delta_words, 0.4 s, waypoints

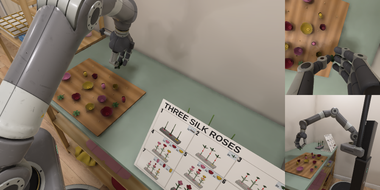R -100 621 785, -15 98 14, 44 -6 90, 7, tips 0 -16 175, 30 13 178, 0 15 178, -30 12 178. Camera 764, 2 74 67, 100 -3 0

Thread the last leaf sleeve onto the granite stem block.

R right 67 up 29 near 63 ccw 14 close 7t500502499i500499500m500496499r500499500
